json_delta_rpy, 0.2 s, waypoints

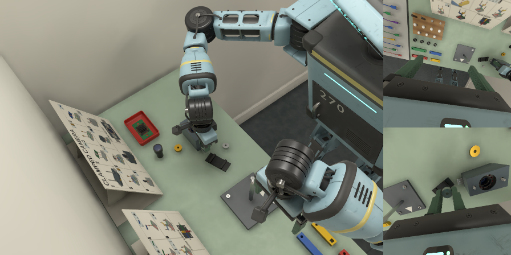R 427 -268 119, 1 0 -100, -12 -99 -1, 24. L 485 116 405, 0 0 -100, 0 -100 0, 110. Base. Camera 761 294 1208, -26 -50 -83, -81 58 -9

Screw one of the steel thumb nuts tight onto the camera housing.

{"right": {"position": {"x": -16.1, "y": -40.6, "z": 7.8}, "rotation": {"roll": -0.3, "pitch": 0.2, "yaw": 21.2}, "grip": 0.11}, "left": {"position": {"x": 0.0, "y": 0.1, "z": -0.2}}, "base": {"forward": -0.1, "left": 0.0, "turn_left": 0.0}}
